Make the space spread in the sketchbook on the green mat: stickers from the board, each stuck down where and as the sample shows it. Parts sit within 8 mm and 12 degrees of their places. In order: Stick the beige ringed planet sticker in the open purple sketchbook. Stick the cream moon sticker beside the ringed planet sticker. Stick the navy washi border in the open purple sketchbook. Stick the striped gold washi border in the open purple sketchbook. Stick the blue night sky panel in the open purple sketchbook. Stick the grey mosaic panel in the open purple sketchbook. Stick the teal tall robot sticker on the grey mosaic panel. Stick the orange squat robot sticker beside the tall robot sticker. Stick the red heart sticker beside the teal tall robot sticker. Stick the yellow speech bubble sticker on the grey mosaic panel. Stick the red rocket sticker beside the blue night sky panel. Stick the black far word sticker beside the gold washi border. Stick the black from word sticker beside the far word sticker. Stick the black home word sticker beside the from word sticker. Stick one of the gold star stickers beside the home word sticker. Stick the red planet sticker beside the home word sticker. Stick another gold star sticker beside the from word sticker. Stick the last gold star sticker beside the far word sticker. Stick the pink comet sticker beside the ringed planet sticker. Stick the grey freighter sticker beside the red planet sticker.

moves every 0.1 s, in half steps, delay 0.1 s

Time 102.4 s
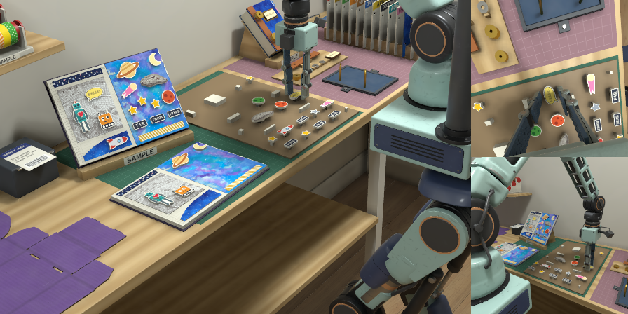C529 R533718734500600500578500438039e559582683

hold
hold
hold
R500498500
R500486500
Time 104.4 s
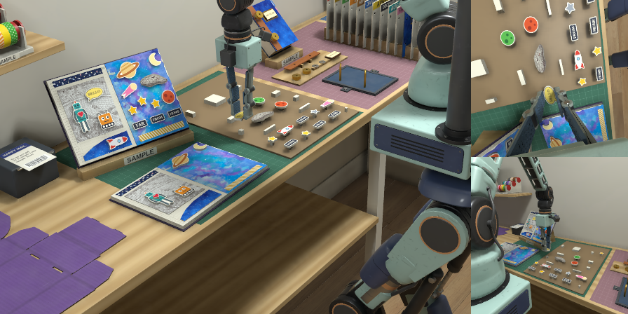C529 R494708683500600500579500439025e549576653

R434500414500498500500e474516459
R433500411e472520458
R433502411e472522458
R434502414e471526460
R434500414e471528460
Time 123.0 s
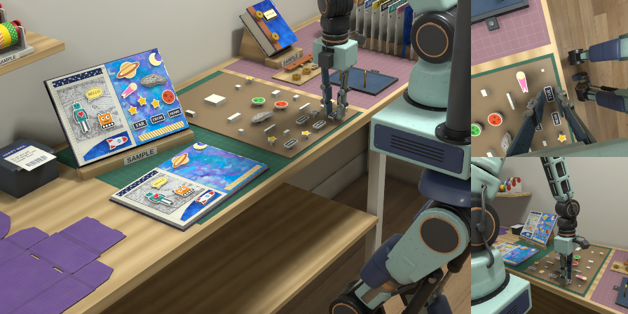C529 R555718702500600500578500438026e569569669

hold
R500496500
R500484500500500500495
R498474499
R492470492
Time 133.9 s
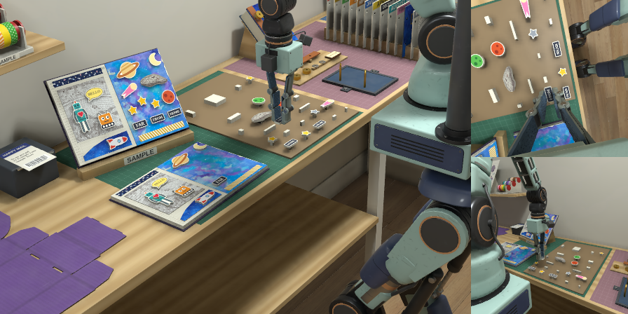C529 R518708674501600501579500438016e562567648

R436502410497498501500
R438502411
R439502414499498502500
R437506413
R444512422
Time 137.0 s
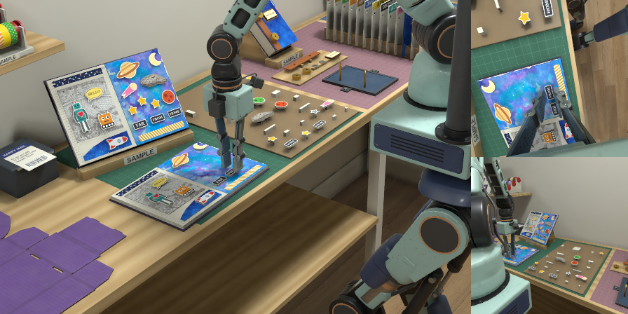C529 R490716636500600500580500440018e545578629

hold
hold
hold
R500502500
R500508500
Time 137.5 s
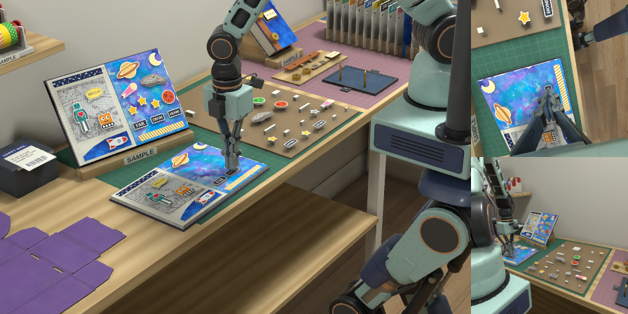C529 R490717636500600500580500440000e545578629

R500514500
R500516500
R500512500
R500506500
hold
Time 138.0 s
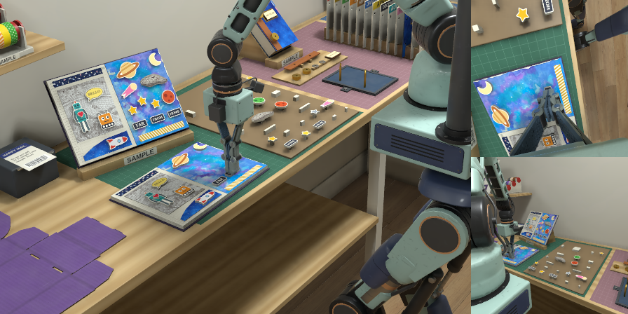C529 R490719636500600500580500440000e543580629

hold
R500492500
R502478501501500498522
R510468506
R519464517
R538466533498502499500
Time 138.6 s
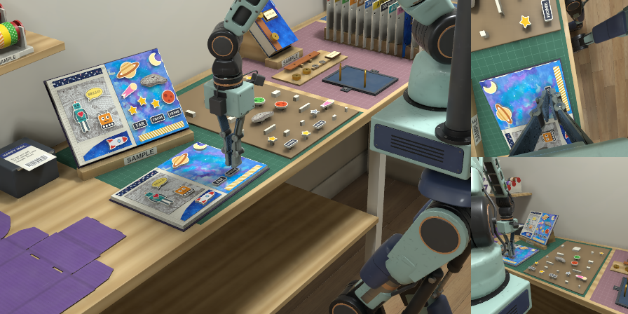C529 R492714637500600500580500440010e546577629

R555472549
R567482558500502500500
R573488563
R577496565
R575504564501502498500
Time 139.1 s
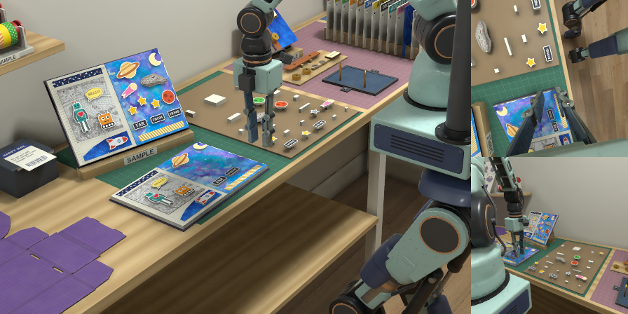C529 R507709650500600500579500439028e557569636

R569510557
R558514548500502500500
R540516534
R524518521501502498500
R511514509
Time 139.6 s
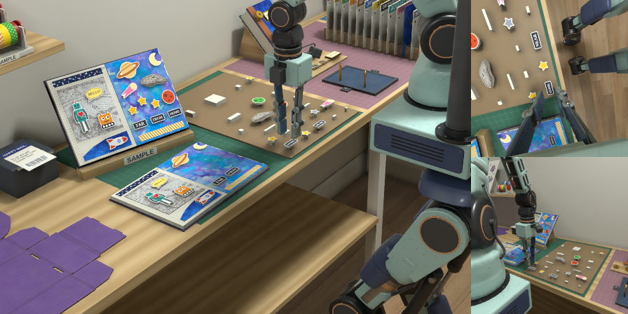C529 R524712665500600499578500438028e563566644

R503508503
hold
hold
hold
R498512499
R496524498
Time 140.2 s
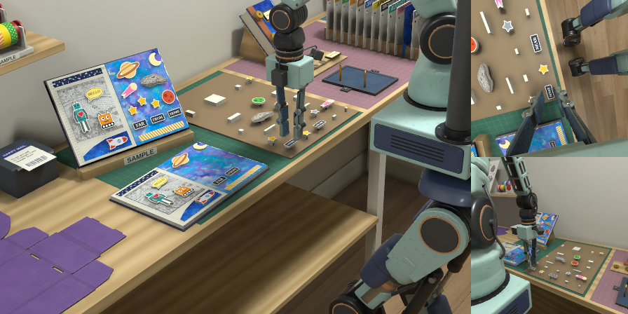C529 R525713666501600500578499437028e561567645

R498524499
R500518500
R501510498
hold
R500500500
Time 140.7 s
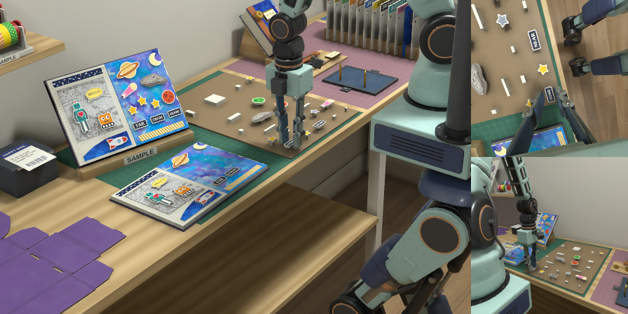C529 R525718665501600500578499437028e557569646

R500500500500500500484
hold
hold
hold
R499496502
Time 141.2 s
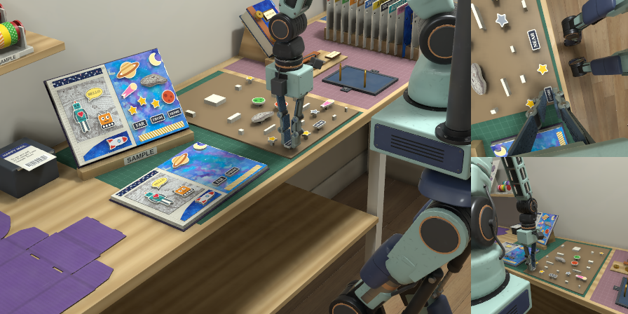C529 R525719665501600500578499437016e557569646

R500484500500500500495
R498472499
R492466492
R478462486500498500500
R458470471
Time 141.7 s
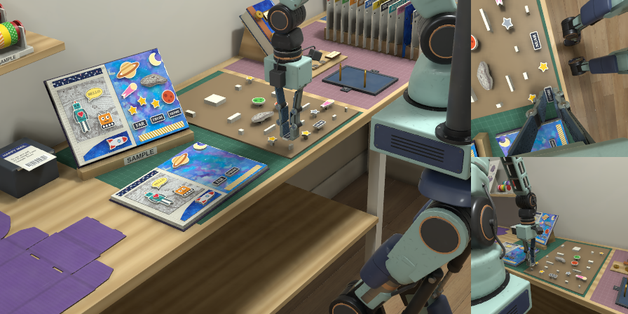C529 R523712664500600500578500437016e561567644

R442482458500498500500
R430492449500498500500e476512479
R424498444500498500500e467518480
R430508449499498502500
R439516455499496502500
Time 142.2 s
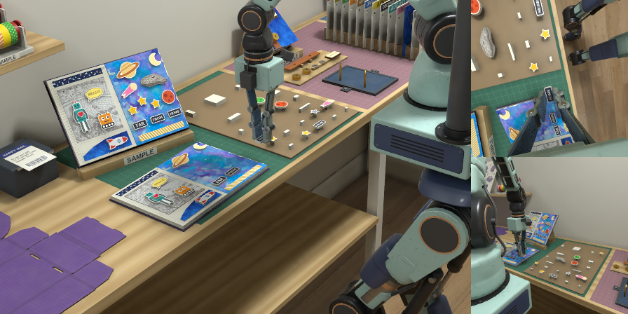C529 R506709652501600500579499439016e557568637

R459524470
R475530483
R488522493
R496510498
hold
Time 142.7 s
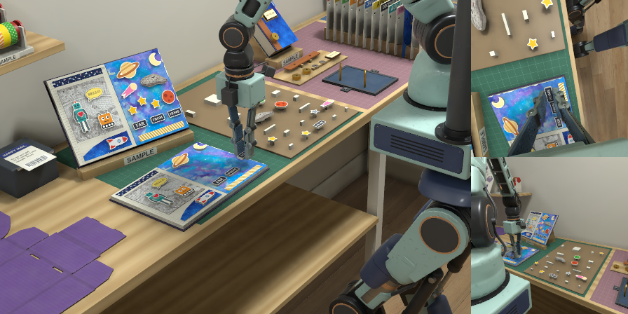C529 R497714646501600500580500440016e549575634

hold
hold
R502510501
R502518501
R500518500
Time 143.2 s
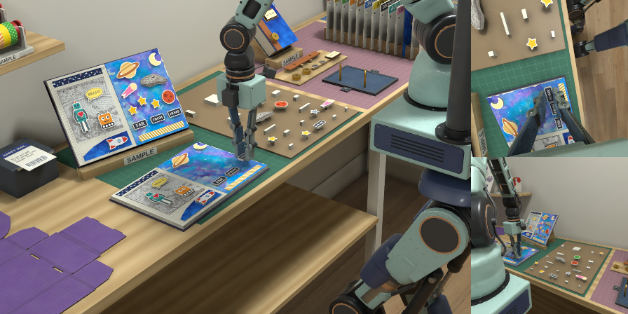C529 R498716646500600500580500440016e548575634

R500514500
R500512500
R501508498500500500510
R501504498500500500505
hold
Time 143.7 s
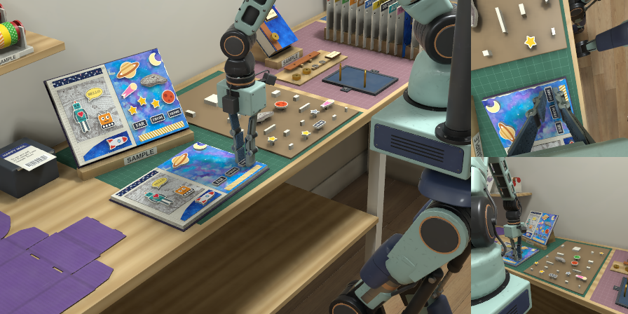C529 R498719646500600500580500440021e546577635

hold
R500498500
R500492500
R500484500
R500486500
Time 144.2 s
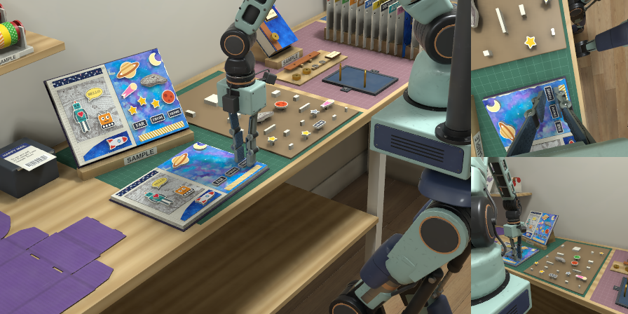C529 R498718646500600500580500440021e546577634

R500492500
hold
hold
R499500502500500500479
hold
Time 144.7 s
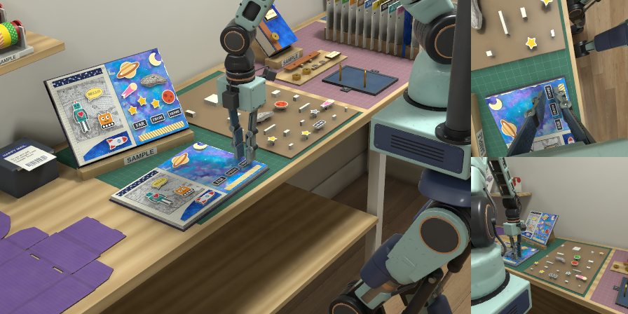C529 R498716646500600500580500440021e547576634

hold
hold
R500502500
R500508500
R500514500
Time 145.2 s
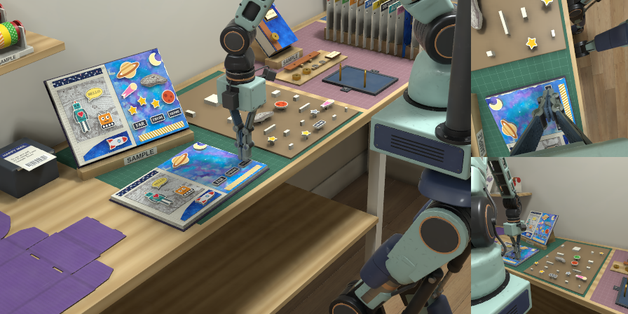C529 R498717646500600500580500440000e547576634

R500514500
R501512498
hold
hold
R501492498
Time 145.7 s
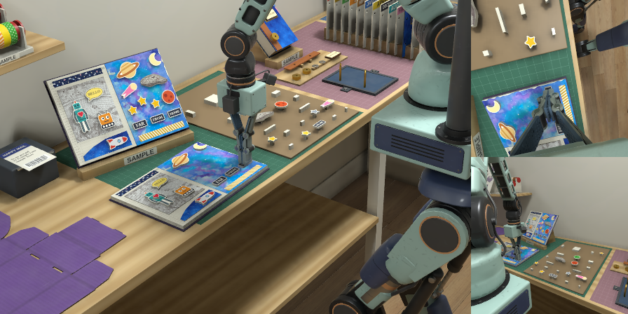C529 R498719646500600500580500440000e545577635

R500478500500498500527
R503466503500492500500
R505464509500484500500
R508468516500474500500
R513474521500468500500
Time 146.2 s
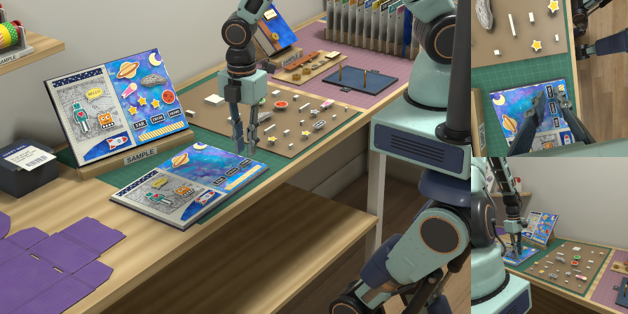C529 R498712647500600500585500448029e550573635

R516480524500464500500
R517488527500464500500
R516496529498466499500
R516498529498466499500
R517500527500466500500
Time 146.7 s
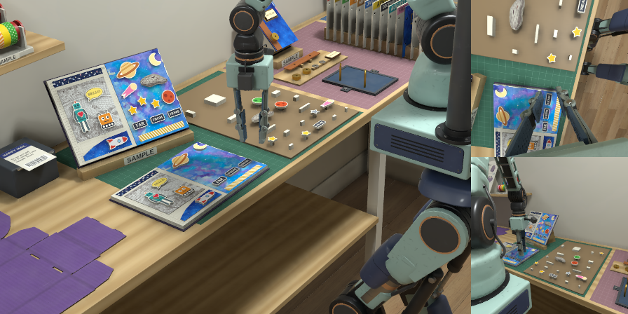C529 R503708654500600500598500479033e555570641

R517500527500464500500
R518500529500464500500
R518500529500466500500
R519500527501466498500
R517500527500466500500
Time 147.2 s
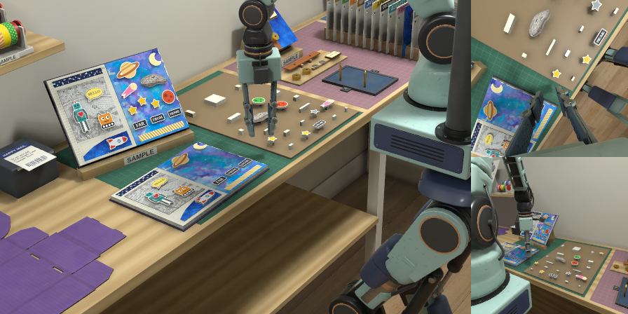C529 R508708662500600500599500512033e558569647

R517502527500466500500
R517504527500466500500
R515510526500466500500
R515514521500466500500
R509516515500472500500
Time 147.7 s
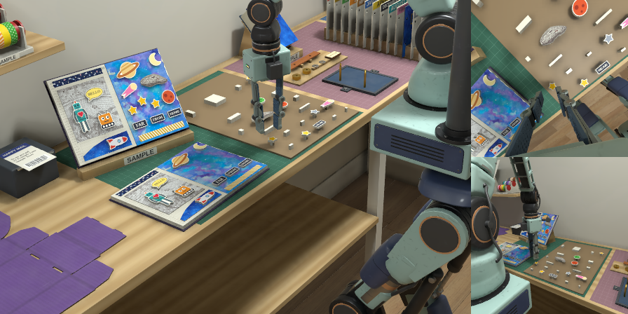C529 R513710669500600500590500544033e561568653

R505516509500480500500
R503514503500490500500
R502508501
hold
hold
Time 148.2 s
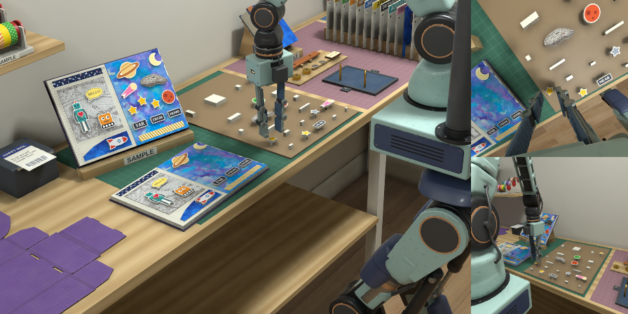C529 R514713671500600500583500555033e559570656

R500512500
R500524500
R500524500
R500518500
R500510500
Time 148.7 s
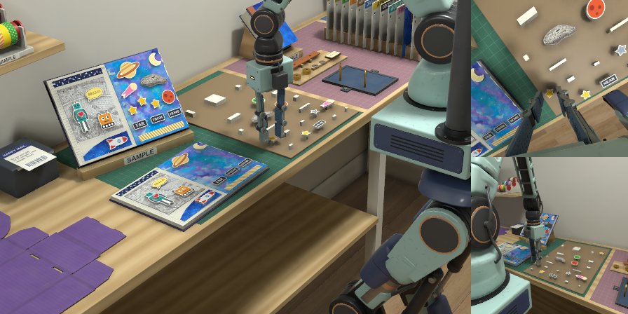C529 R514717671500600500584500555033e556572657

hold
hold
R500500500500500500484
hold
hold
hold
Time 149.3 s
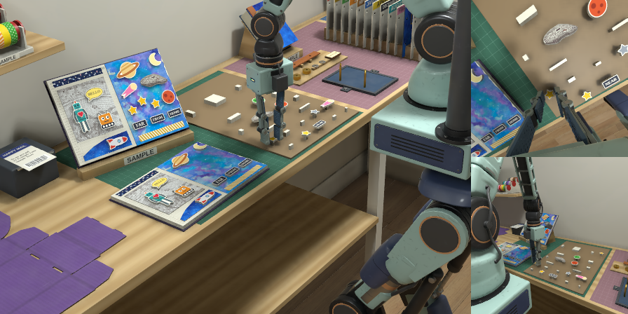C529 R514718671500600500584500555026e555573657

hold
hold
R500498500500500500495
R500484500
R499472497
R492468492
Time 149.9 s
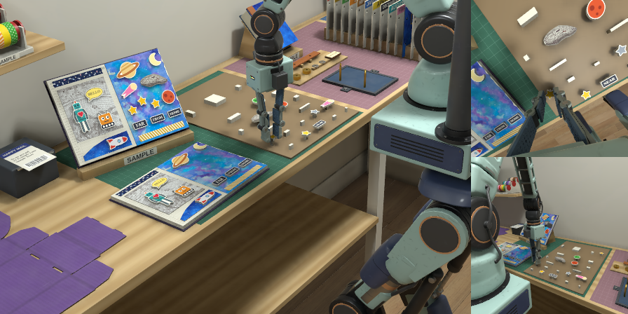C529 R514716671500600500584500555021e556572657

R483472484
R467476469501498498500
R452480454
R443486446500498500500
R438492441
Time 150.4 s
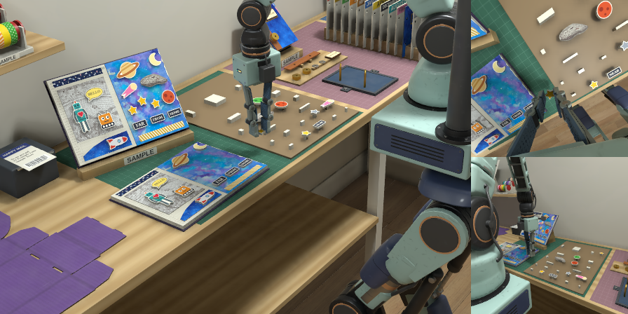C529 R505709663501600501583499556021e558570652

R436500441499498502500
R437506439
R443512446500498500500
R450518453
R466522468499498502500
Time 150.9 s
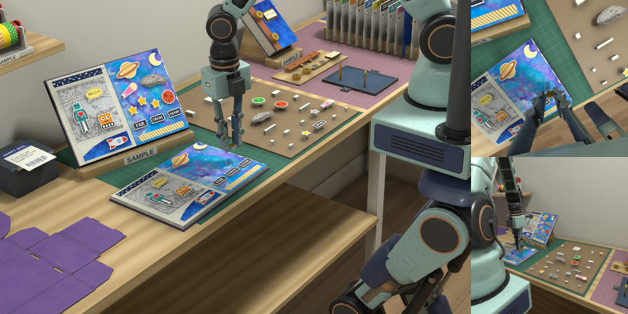C529 R488710647501600501582499557021e548575645

R479522483
R490516492
R497508497
hold
hold
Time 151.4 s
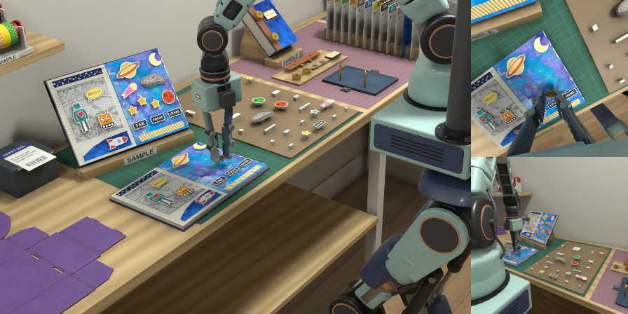C529 R484714643500600500582500558021e543580643

hold
hold
R500510500
R499520502
R499520502
R500514500
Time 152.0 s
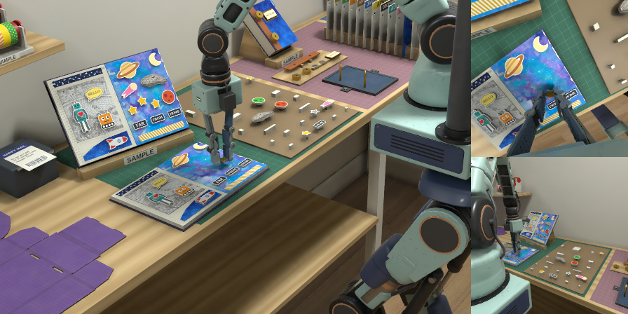C529 R484716643500600500582500558021e542581643

R502510501
R500508500500498500510
R500504500500498500505
hold
hold
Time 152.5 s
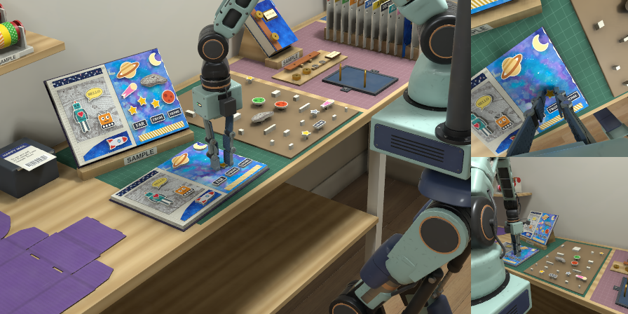C529 R484719644500600500581500558027e540582643

R500498500
R500490500
R500484500
R500486500
R500494500
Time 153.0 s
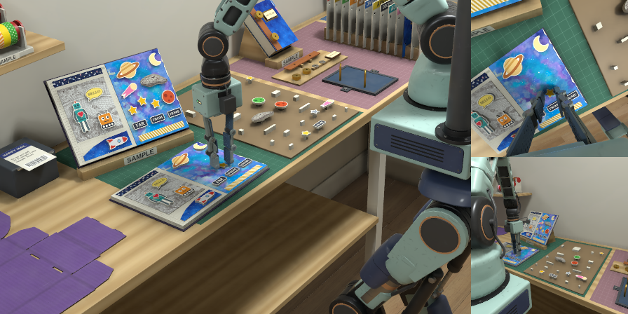C529 R484717644500600500581500558026e541581643

R500498500
R500498500500500500474
hold
hold
hold
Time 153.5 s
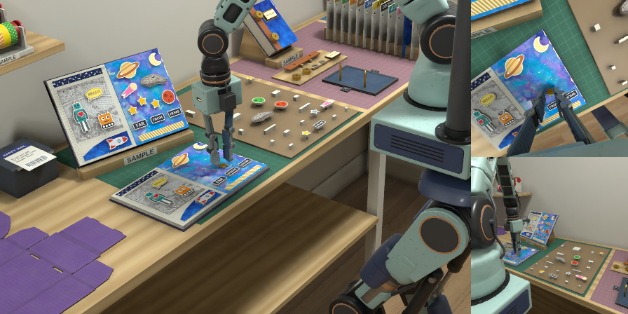C529 R484716644500600500581500558017e542580643

hold
hold
R500502500
R500508500
R500516500
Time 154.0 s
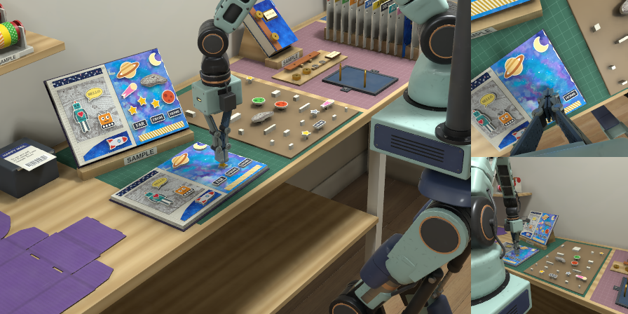C529 R484716644500600500581500558000e542581643

R500516500
R500514500
hold
hold
R500492500
